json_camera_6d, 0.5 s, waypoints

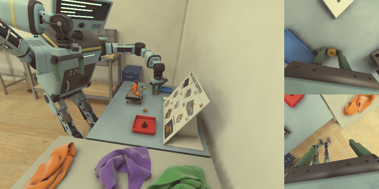R -321 -89 662, -6 89 44, -50 36 -79, 110. L 114 -17 1207, -7 90 44, -88 15 -45, 40. Base. Camera 531, 7 -89 -45
{"right": {"position": [-0.321, -0.089, 0.662], "rotation": [0.866, 0.271, -0.421, -0.496, 0.358, -0.791], "gripper": 0.110}, "left": {"position": [0.114, -0.017, 1.207], "rotation": [0.467, 0.418, -0.779, -0.881, 0.153, -0.447], "gripper": 0.040}, "base": [0.000, 0.000, 0.000]}

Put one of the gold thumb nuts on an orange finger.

{"right": {"position": [-0.321, -0.088, 0.662], "rotation": [0.866, 0.272, -0.421, -0.497, 0.358, -0.791], "gripper": 0.110}, "left": {"position": [0.114, -0.017, 1.207], "rotation": [0.467, 0.420, -0.778, -0.881, 0.153, -0.447], "gripper": 0.014}, "base": [0.000, 0.000, 0.000]}
